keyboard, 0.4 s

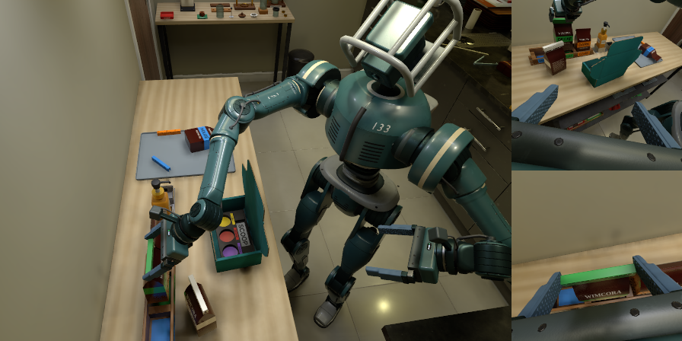R -233 767 434, -72 69 -12, -18 -2 98, 103. L 307 646 395, -77 51 39, 45 0 89, 110. Base. Camera 997, 3 72 70, 100 -5 0

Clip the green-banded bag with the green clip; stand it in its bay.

R> a1 f32 x10
